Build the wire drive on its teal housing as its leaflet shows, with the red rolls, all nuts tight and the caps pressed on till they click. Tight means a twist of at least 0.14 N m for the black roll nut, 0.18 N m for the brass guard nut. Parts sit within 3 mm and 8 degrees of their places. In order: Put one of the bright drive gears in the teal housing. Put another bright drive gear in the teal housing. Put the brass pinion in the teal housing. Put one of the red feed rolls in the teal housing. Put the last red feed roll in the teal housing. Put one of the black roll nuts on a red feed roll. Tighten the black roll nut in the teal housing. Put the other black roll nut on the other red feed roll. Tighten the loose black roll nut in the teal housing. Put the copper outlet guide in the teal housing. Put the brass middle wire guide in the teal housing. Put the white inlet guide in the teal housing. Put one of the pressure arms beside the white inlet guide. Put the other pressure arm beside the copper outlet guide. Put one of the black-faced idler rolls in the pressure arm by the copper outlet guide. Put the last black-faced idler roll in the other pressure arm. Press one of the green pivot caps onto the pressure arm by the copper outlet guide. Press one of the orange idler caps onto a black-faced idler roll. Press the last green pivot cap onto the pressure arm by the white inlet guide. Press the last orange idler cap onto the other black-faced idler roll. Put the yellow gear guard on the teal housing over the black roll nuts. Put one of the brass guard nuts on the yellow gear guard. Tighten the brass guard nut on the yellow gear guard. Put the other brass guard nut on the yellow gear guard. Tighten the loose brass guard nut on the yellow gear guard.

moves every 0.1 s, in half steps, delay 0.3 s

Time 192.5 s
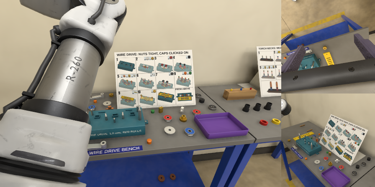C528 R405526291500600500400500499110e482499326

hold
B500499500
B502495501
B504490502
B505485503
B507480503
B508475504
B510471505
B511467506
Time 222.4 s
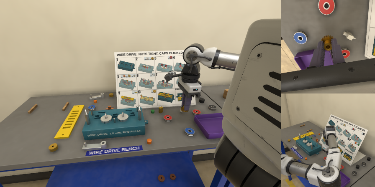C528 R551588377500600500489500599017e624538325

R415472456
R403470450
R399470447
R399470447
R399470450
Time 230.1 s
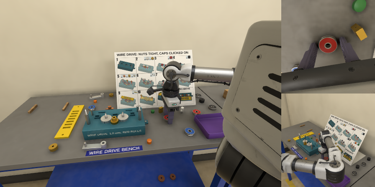C528 R533604378500600500489500599051e614544339

R500500500500500500460
R500500500500500500460
hold
R500500500500500500460
R500500500500500500490
R500500500500500500490
R500500500500500500490
hold
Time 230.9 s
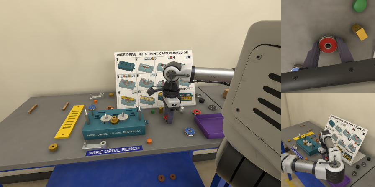C528 R533604378500600500489500599038e614544339

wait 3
R498474501
R498450501
R500432500
R500432500
R500454500
R500482500
hold
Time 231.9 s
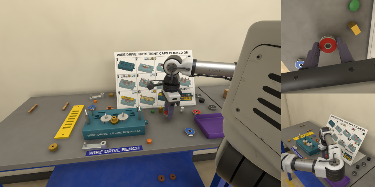C528 R533594378500600501489499599038e614537339

hold
hold
R479492502
R456484503
R428474508
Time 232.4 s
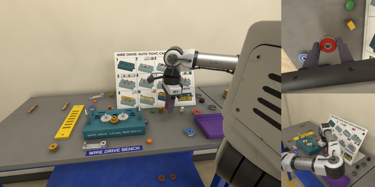C528 R533590378500600500489500599038e614536339

R409466508
R396462507
R393462502
R392468486
R395476470
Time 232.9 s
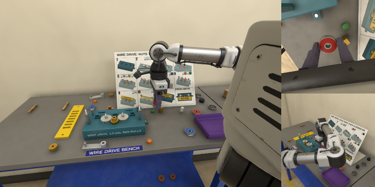C528 R515584380500600500489500599038e600531352

R404486451
R416492443
R438498448e447498521
R459502458
R479502476
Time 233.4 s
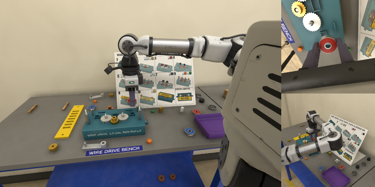C528 R489578371500600500489500599038e578525363

hold
hold
hold
hold
R503514501
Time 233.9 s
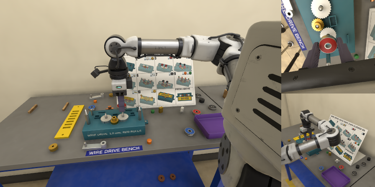C528 R484578366500600500489500599038e573525365

R503530501
R501536502
R500532500
R499526498
R500522500
R500520500
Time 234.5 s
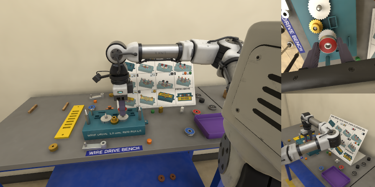C528 R484585366500600500489500599038e574528365

R502520499
R500512500
hold
hold
R501504502500500500514
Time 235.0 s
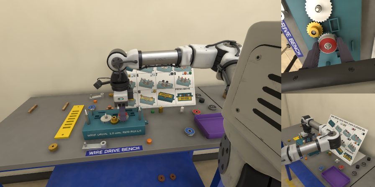C528 R484590366500600500489500599038e574530365

R501504502500500500507
hold
hold
hold
hold
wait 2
